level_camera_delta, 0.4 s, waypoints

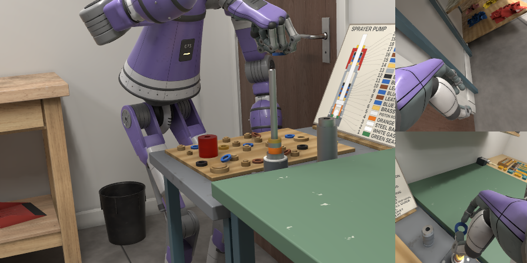R 160 94 1049, 26 94 23, 66 0 -75, 12, tips 17 27 107, 18 64 108, 7 44 63, -10 43 56. L 271 687 1701, 0 100 0, -61 0 79, 34, tips 15 -22 124, 21 -72 125, 4 -71 126, -12 -72 122. Base. Camera 1121, -2 22 97, 100 7 0

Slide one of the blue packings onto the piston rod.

R466514459499493500488t499505497i501493497m500500500r500500500 L500500500500500500501t500500500i500501500m500500500r500500500 B500500500
